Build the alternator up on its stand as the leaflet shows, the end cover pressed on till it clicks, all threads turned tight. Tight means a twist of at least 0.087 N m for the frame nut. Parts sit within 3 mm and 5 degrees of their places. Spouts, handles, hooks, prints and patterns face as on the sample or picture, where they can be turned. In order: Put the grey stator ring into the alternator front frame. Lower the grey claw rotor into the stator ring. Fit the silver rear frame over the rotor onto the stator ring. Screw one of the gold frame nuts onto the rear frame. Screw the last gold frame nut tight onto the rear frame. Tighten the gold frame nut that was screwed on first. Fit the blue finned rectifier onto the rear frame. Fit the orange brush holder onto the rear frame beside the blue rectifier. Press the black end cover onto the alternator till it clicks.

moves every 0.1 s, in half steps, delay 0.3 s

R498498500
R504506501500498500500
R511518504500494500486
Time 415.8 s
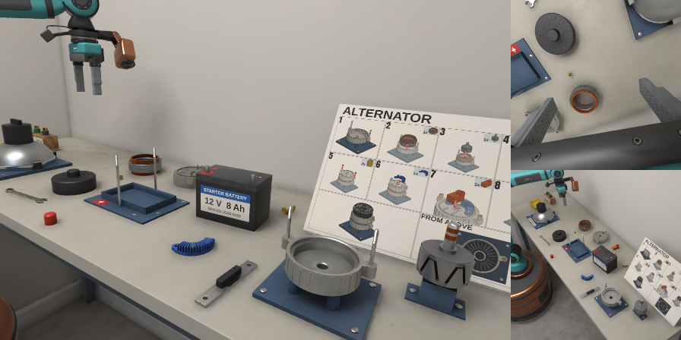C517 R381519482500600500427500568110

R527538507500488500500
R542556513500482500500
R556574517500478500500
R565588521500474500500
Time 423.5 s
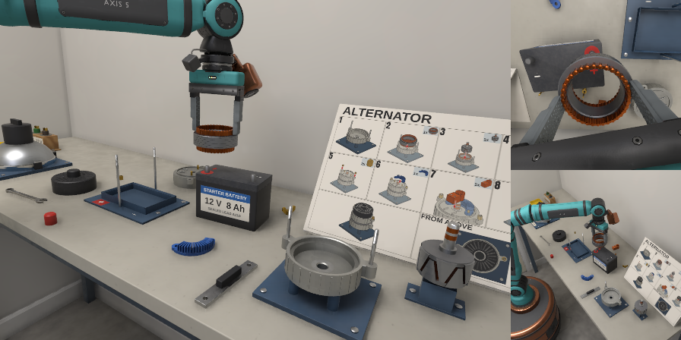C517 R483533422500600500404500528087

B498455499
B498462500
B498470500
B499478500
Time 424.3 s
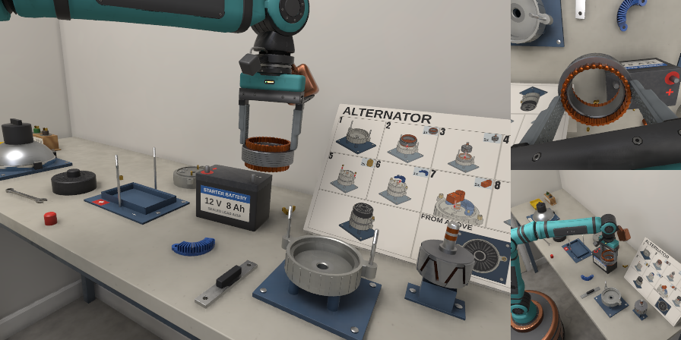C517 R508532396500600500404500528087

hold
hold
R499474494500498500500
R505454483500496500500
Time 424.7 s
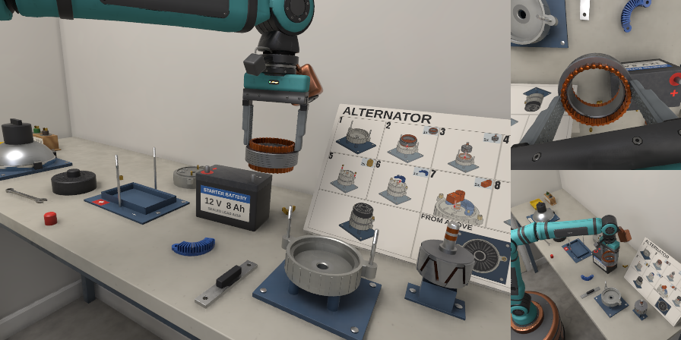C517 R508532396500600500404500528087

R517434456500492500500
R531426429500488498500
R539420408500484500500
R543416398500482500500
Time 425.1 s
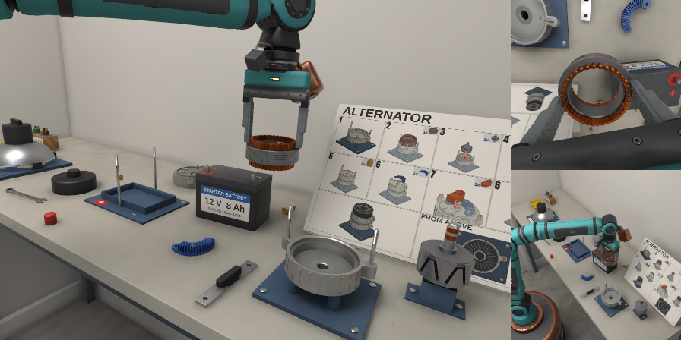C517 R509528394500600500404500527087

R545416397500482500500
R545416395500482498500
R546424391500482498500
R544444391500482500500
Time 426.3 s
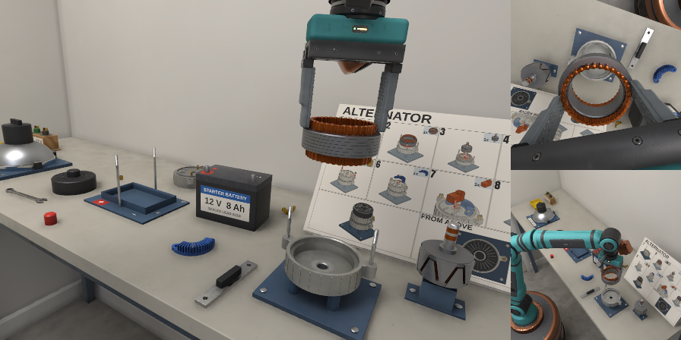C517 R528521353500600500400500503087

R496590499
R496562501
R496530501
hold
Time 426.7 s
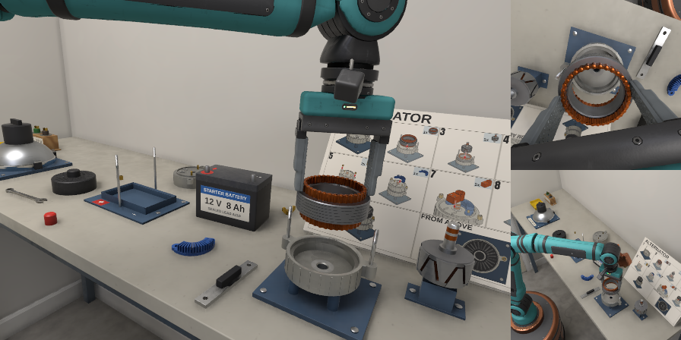C517 R528543353500600500400500503087

R496496499
hold
hold
R498504500
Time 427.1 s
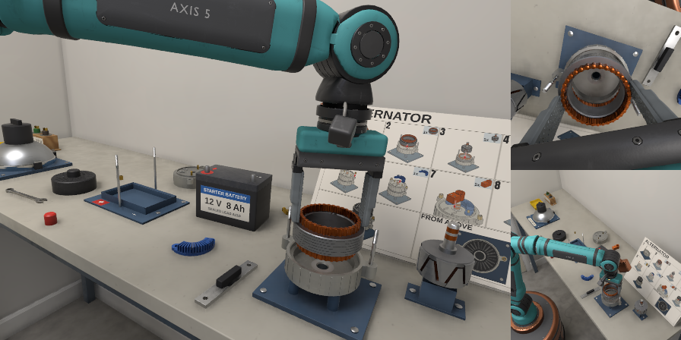C517 R528549354500600500400500503087

R498516502
R498526502
R498524502
R496520499
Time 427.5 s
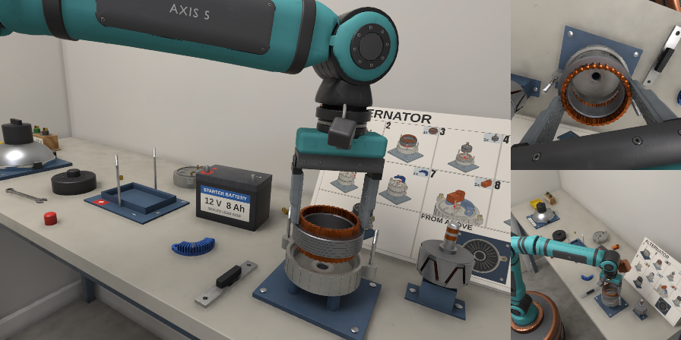C517 R528551354500600500400500503087

R496516499
R496518499
R498522500
R498526500
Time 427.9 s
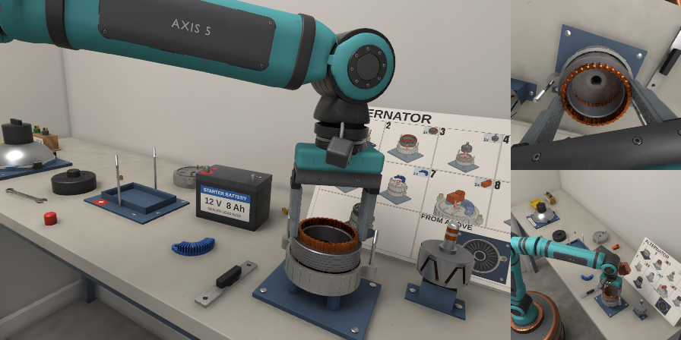C517 R528556354500600500400500503087

R498528500
R498524500
hold
hold
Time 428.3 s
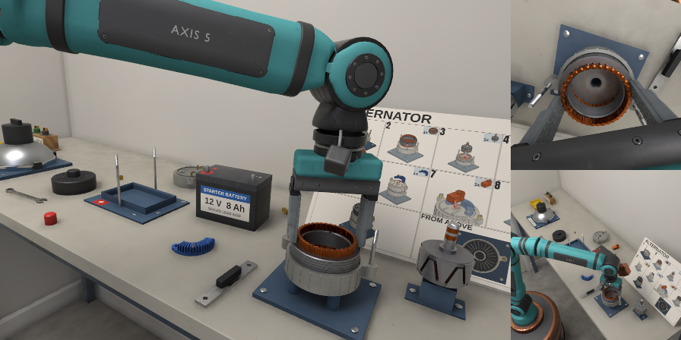C517 R528558354500600500400500503087

R498508500
R498496500
R498492500
R498498500500500500510
hold
R498496500
R496478499
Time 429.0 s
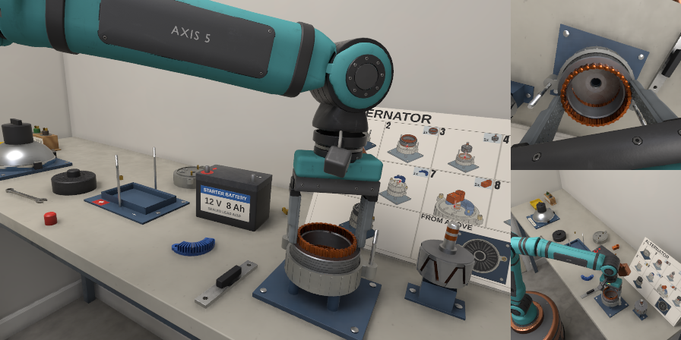C517 R528558354500600500400500503097

R498458500
R502428500
R515412499500500500460
R547422497500500500460
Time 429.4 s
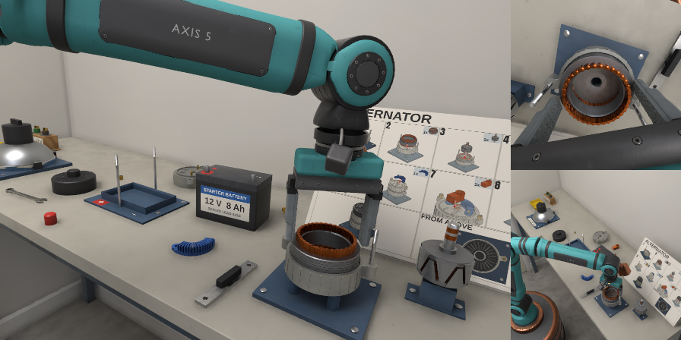C517 R528555354500600500400500503097

R584448496500500500460
R613474496500500500463
R623488496
R626492494
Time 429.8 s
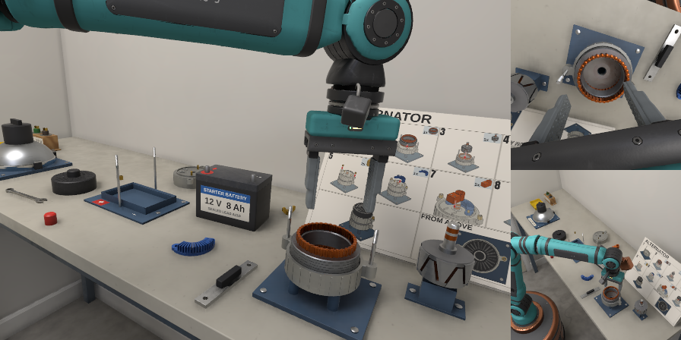C517 R535542353500600500400500503053

R622494494
R615500494
R603506494
R572520498
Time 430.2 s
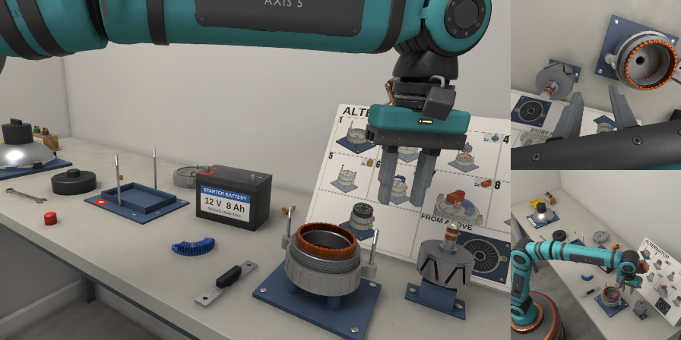C517 R557540353500600500400500503034

R537526497
R510522500
hold
hold
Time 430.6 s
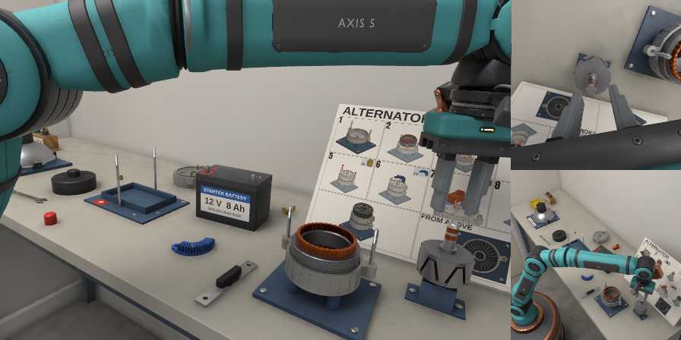C517 R572544352499600500400499503034

hold
hold
R498510500
R498526500
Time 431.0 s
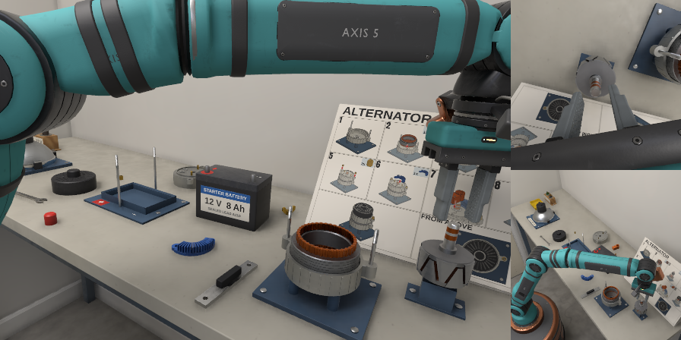C517 R572545352500600500400500503034

R498538500
R498540500
R496538501
R498534502
R496522501
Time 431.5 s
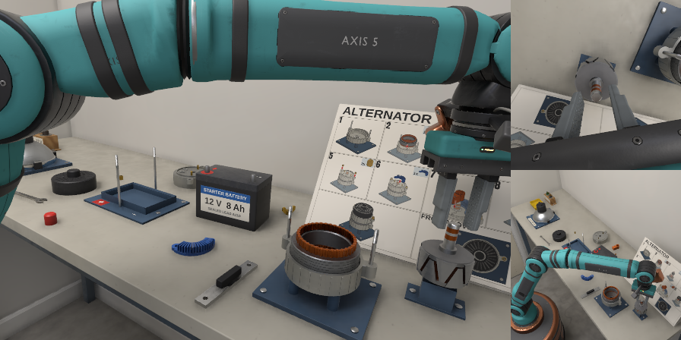C517 R572550352500600500400500503034

R498508500
hold
hold
R498496500500498500466
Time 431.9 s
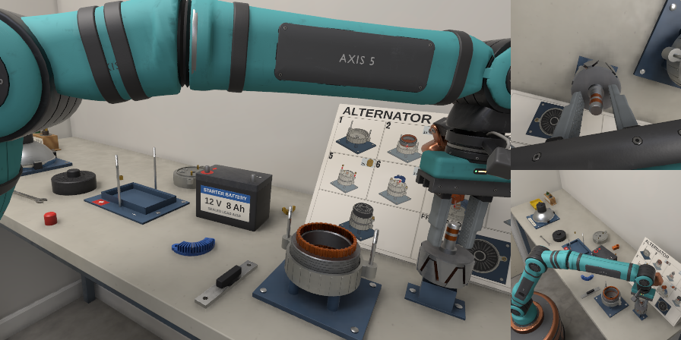C517 R572556352500600500400500503034

hold
hold
hold
hold
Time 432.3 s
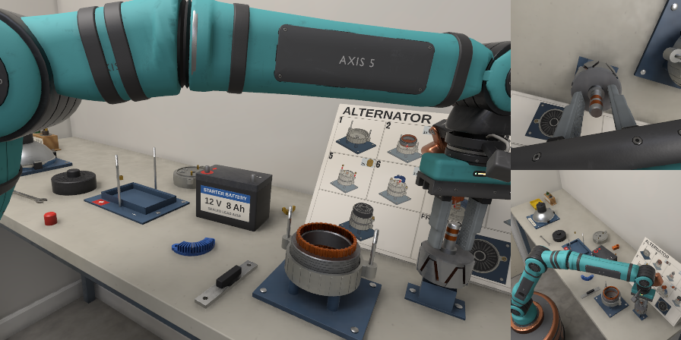C517 R572556352500600500400500502014

hold
R496478499
R496456499
R496420499
R494390501
R487366502
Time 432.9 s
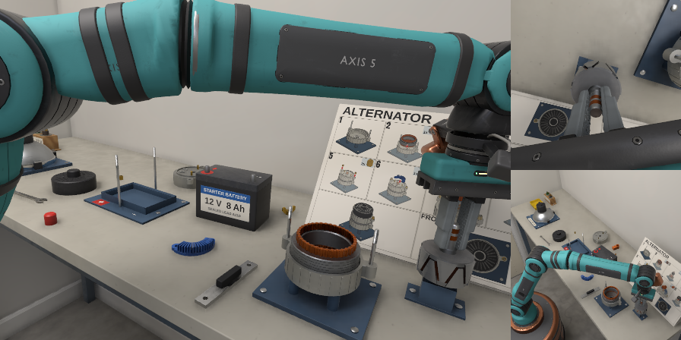C517 R572555352499600500400499502015

R477366502
R444382503
R412410503
R385434506
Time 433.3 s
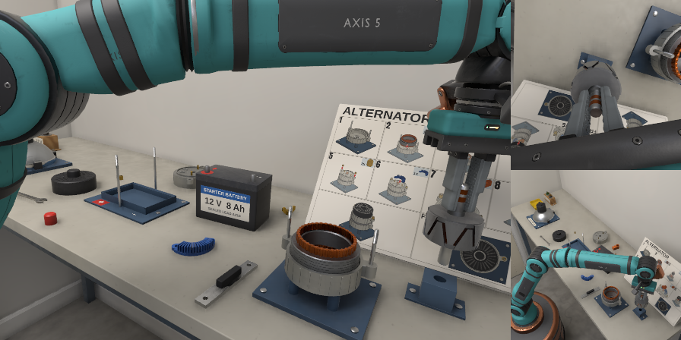C517 R571535352499600500400499502015

R374448506
R373460505
R373470505
R381496505500498500500
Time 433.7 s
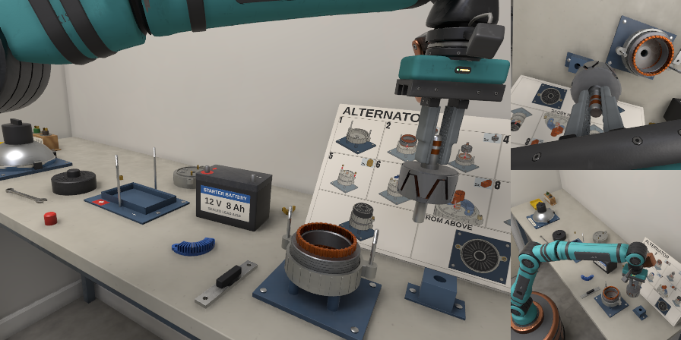C517 R554524353500600500400500501015

R397528504
R428562504
R457578502
R480570500
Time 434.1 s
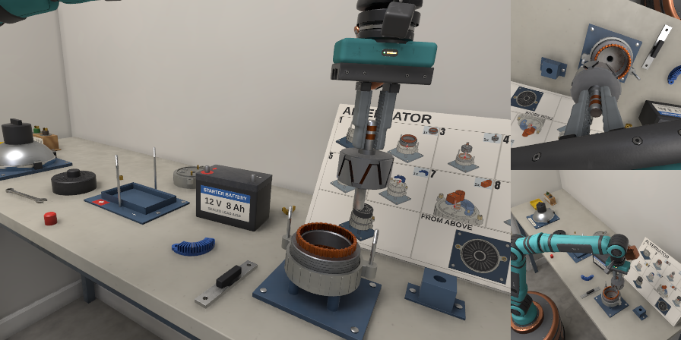C517 R533524354500600500400500501015

R492550500
R496524499
R496504499
hold
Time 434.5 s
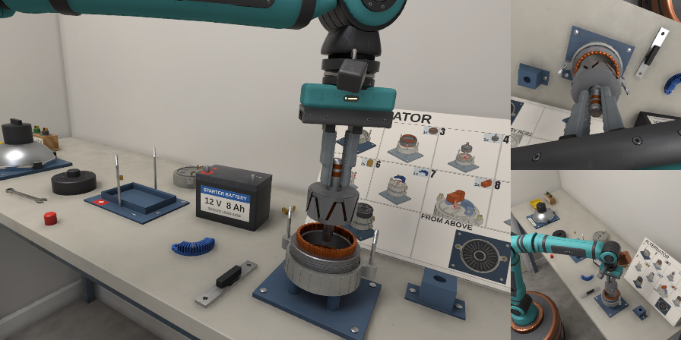C517 R528538354500600500400500501015

hold
hold
R498504500500502500500
R496520499
R496528499
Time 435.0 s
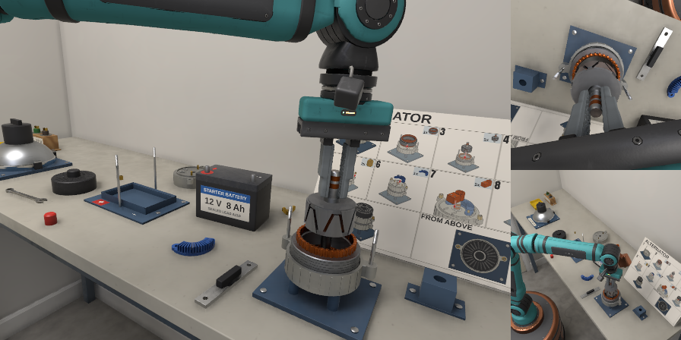C517 R528539354500600500400500501015

R496526501500502500500
R496520501
R498518502
R496518499
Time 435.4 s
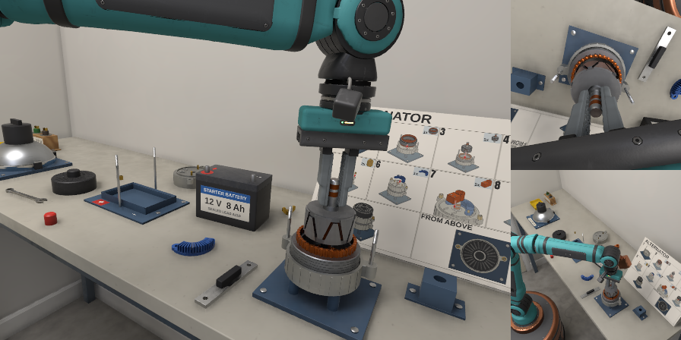C517 R528544354500600500400500502015

R498520500
R498530500
R498534500
R498538500
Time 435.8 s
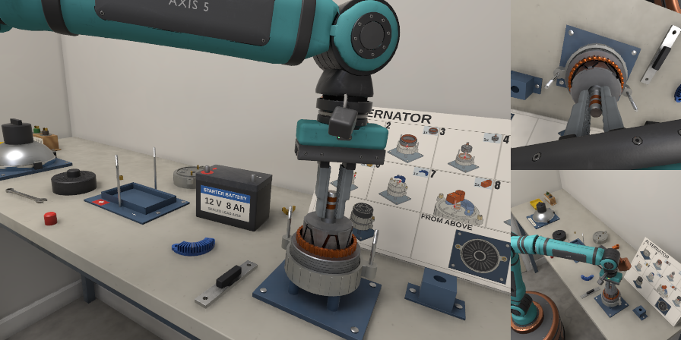C517 R528547354500600500400500502015

R498536500
R498536500
R498534500
R498526500
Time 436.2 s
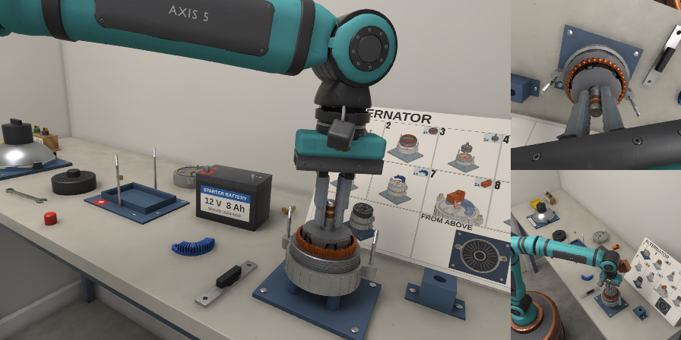C517 R528552354500600500400500502015

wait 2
R498506500
R498494500
R498490500
R498496500500500500519
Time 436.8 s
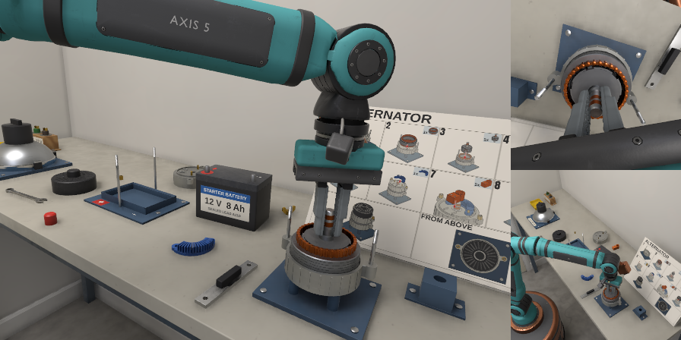C517 R528554354500600500400500502015

hold
hold
hold
R496496499
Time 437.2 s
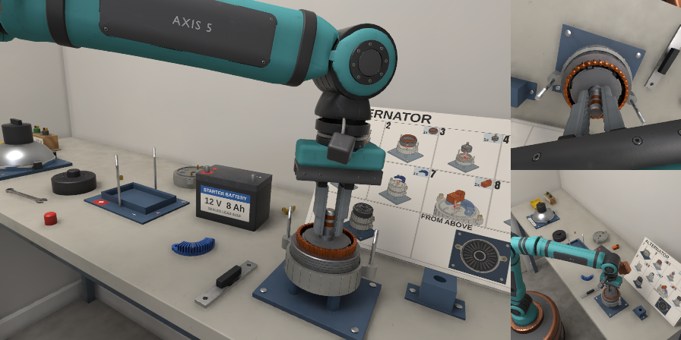C517 R528554354499600500400499502034

R496478499
R496456499
R498424502
R495402505
R482402527
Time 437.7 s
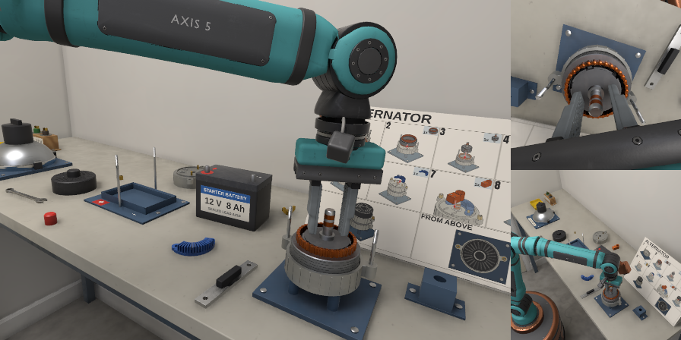C517 R528552354500600500400500502034

R465420552500502500540
R449458584500502500540
R437488604500502500540
R431508613500502500540
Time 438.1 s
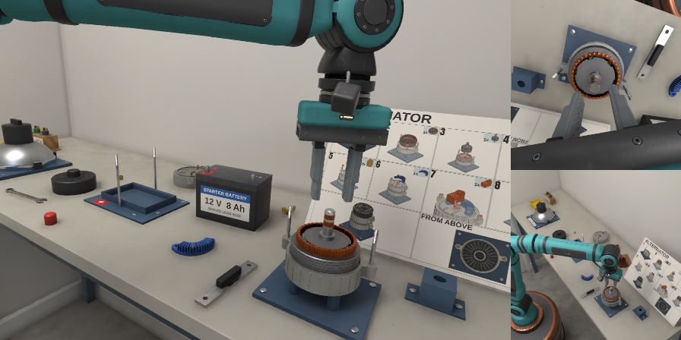C517 R527537356500600500400500502034

R430516615500502500531
R430516615
R430518615502502500500
R428518616
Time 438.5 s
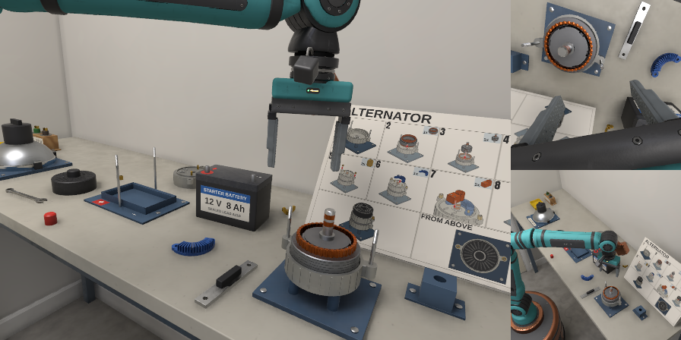C517 R516535374500600499400500504107

R428518616502504500500
R430516617
R430516615
R430516615502502500500
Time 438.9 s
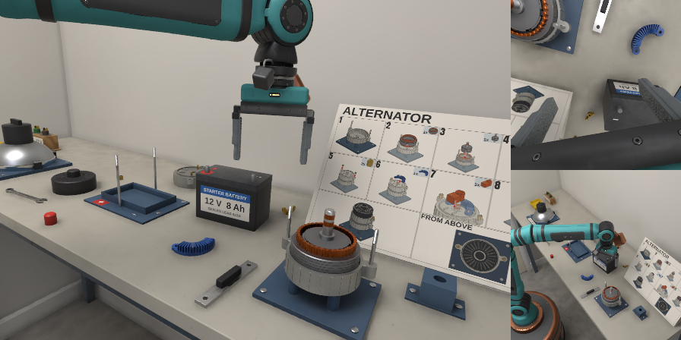C517 R504538394500600500400500505108

R428518614
R430518617502502500500
R430518617
R430518617502502500500
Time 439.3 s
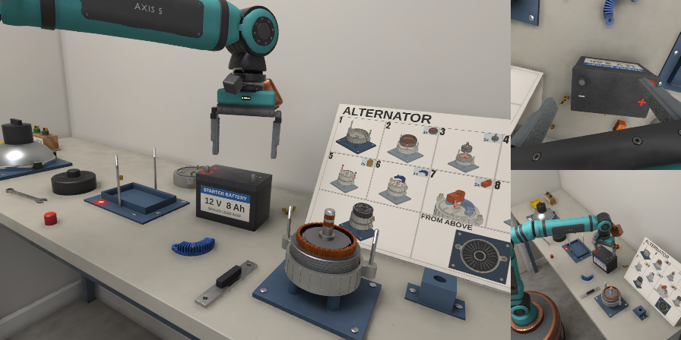C517 R492541414500600500400500507108

R430516615
R430516615500504500500
R432516615
R432518615
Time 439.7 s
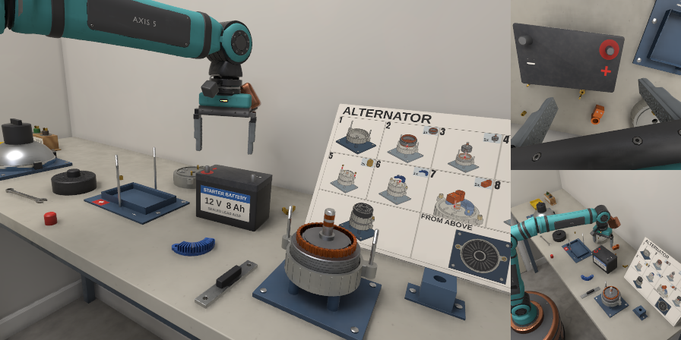C517 R480545434500600500400500508108

R433518613502502500500
R433526611
R437538604502502500500
R449560584502502500500
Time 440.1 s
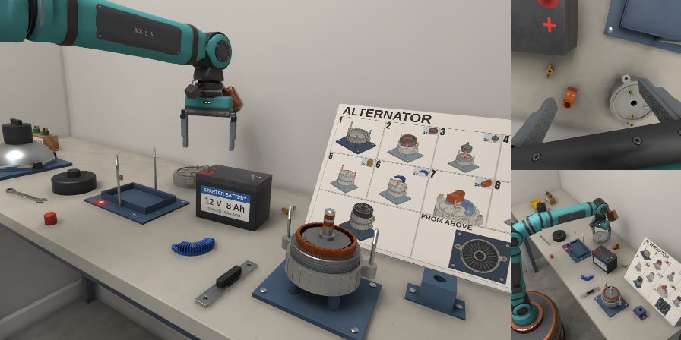C517 R468548454500600499400500509108

R464578558
R480576531
R491560513
R498532500
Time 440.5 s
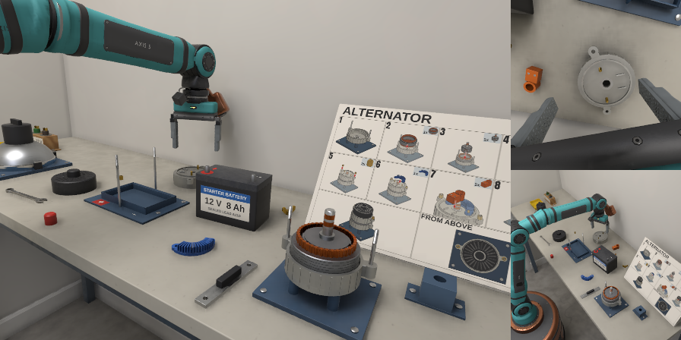C517 R458556472501600500401501510108

R500512498
hold
hold
hold
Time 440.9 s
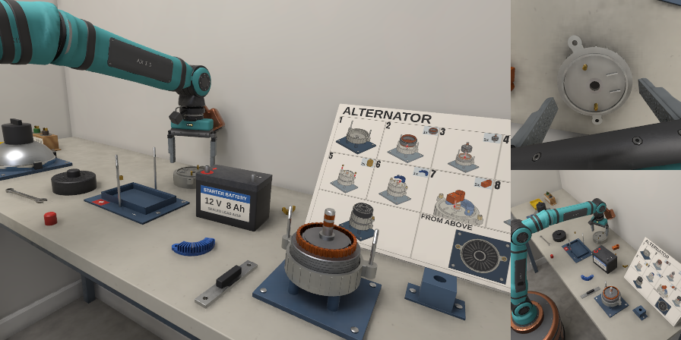C517 R456566475500600500401500510108

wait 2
R501498496
R501498494
hold
R501496496
hold
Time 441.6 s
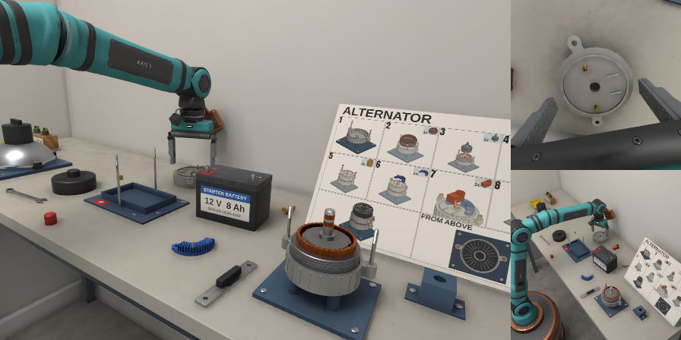C517 R456567474500600500401500510108

hold
R500508498
R500520498
R500526498
R500524498
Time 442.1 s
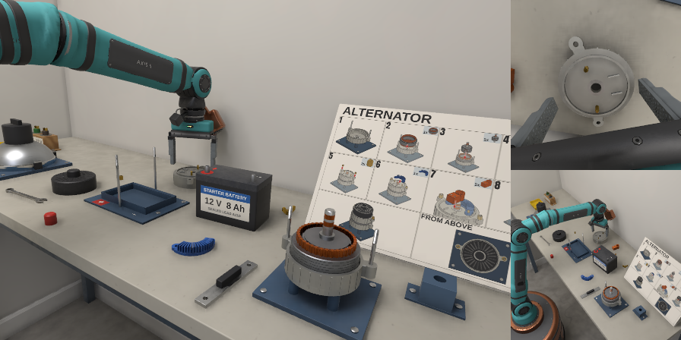C517 R456567474500600500401500510108

R500514498
hold
hold
R498498498500500500460
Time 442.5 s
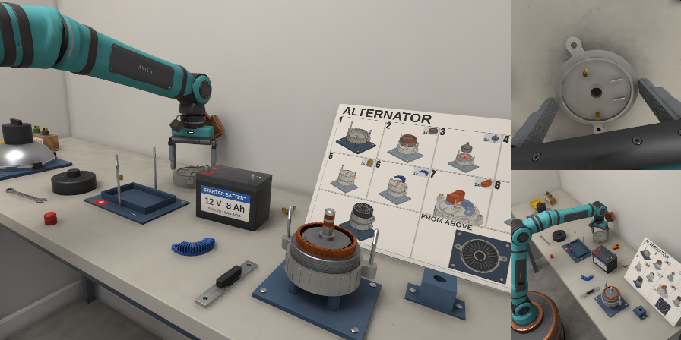C517 R456571474500600500401500510108

R498498498500500500460
R498498498500500500460
R498498498500500500490
R498498498500500500490
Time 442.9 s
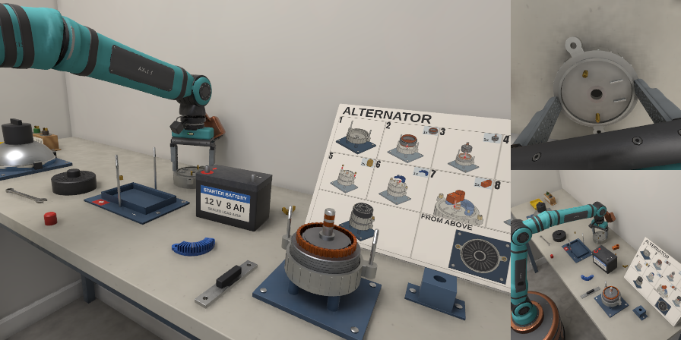C517 R456572474500600500401500510096

R500498498500500500490
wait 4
R498478498
R498456498500498500500
R498420498500494500500
R501392496500492500500
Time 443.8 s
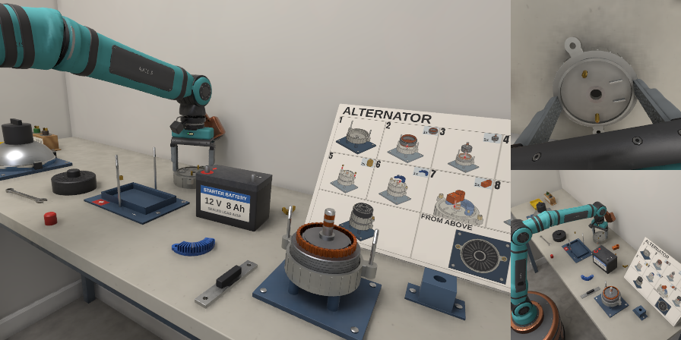C517 R456571474500600500401500510096

R504374493502488500500
R509370484502486500500
R520382461500482500500
R535402436500478500500
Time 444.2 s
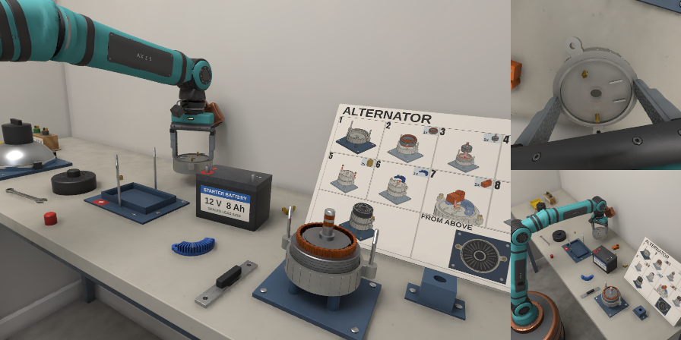C517 R457556474500600500400500506096

R550432412500474500500
R560456394500472500500
R563474386500472500500
R566480385500472500500
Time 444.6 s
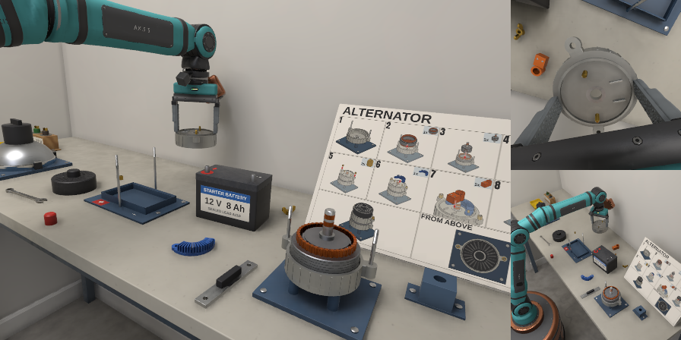C517 R462538465500600500400500493096

R566482385500472500500
R566484385498472500500
R566484385498472498500
R566484385498472498500
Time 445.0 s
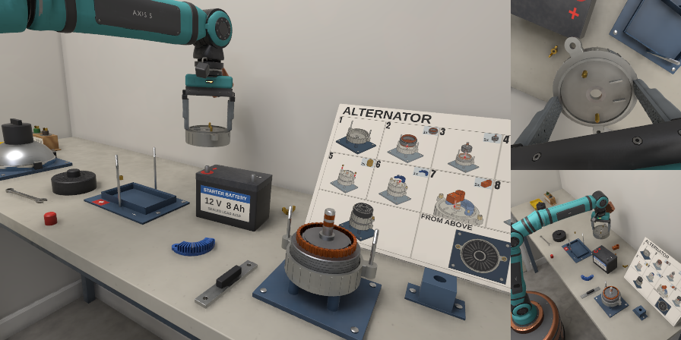C517 R473535445499600501403500476096

R566484385500472498500
R566484385500474500500
R566484385500474500500
R565484387498472500500
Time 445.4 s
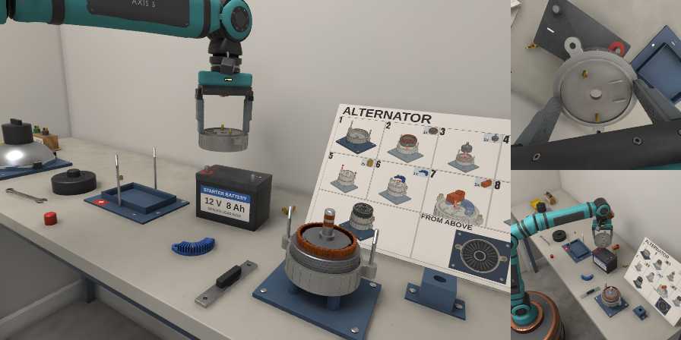C517 R485532426500600500409500460096

R565484387498472500500
R565484387498472500500
R566484385498472498500
R566484385498472498500
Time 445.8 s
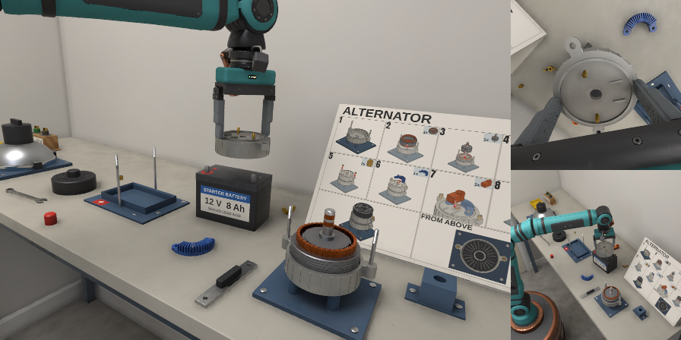C517 R497530406500600501417500445096

R566484385500474498500
R565484387500474500500
R565484387498472500500
R565484387498472500500
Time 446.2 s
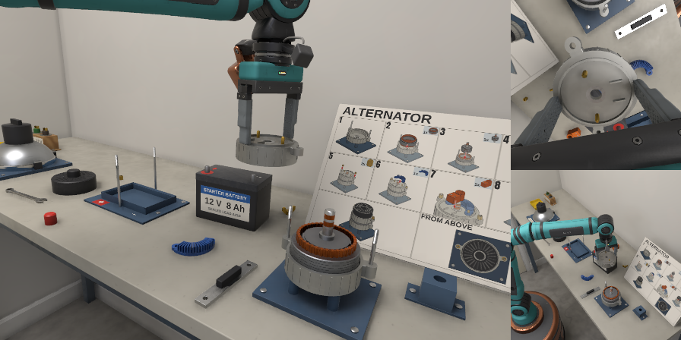C517 R509528386500600501427501431096

R563492386498472500500
R560506392498474500500
R550536414498480500500
R534562440498486500500
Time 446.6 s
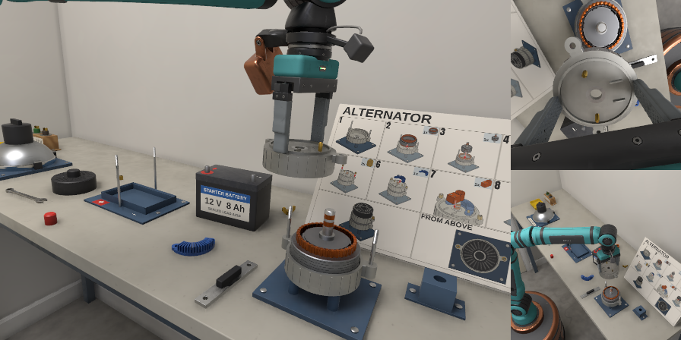C517 R520526366500600501440501420096

R516566469
R507556487
R501532496
hold
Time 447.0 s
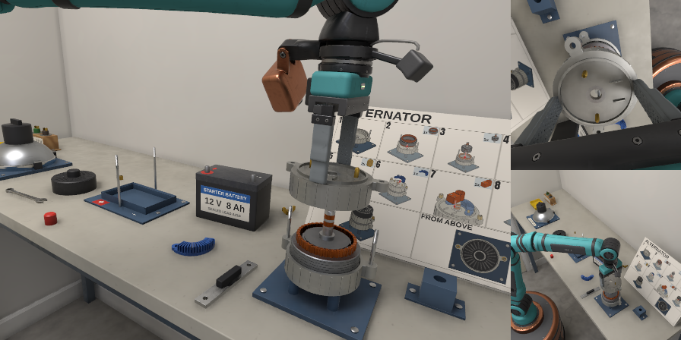C517 R528535354500600500448500414096

hold
hold
hold
hold
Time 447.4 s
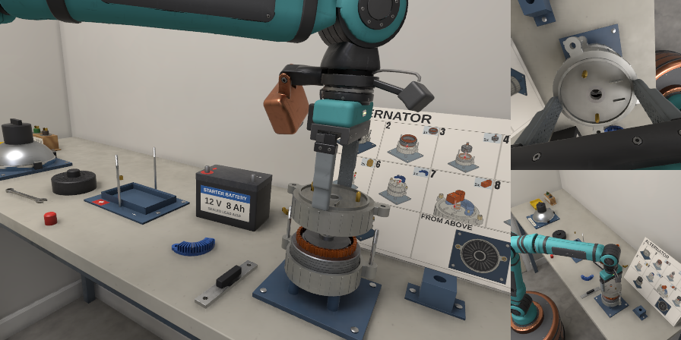C517 R528540353500600500448500414096

R496494501
R493494503
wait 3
R498506500
R496516499502500498500
R496522499
